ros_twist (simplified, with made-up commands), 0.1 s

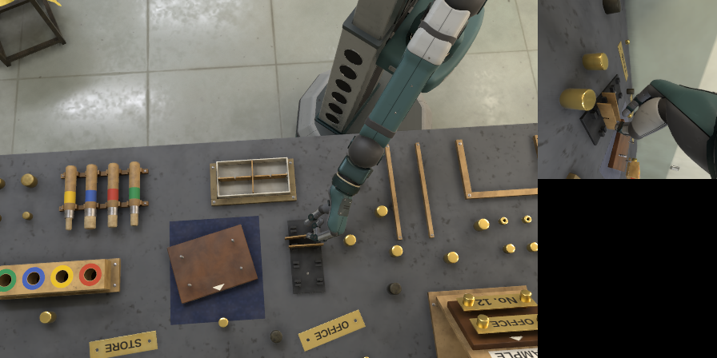R 84 -642 61, -44 -52 -73, 67 -73 12, 6, tips 15 32 124, 15 62 125, 7 44 74. Base. Camera 112 -864 1207, -15 22 -96, 81 58 1

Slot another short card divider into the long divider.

twist: {linear: {x: 0.012, y: -0.006, z: -0.041}, angular: {x: 0.00, y: 0.00, z: 0.00}}
gripper: {position: 0.006}
thumb: {thumb_x: 0.000, thumb_y: 0.000, thumb_z: 0.000}
index: {index_x: 0.000, index_y: 0.000, index_z: 0.000}
middle: {middle_x: 0.000, middle_y: 0.000, middle_z: 0.000}
cmd_vel: {linear: {x: 0.000, y: 0.000}, angular: {z: 0.00}}
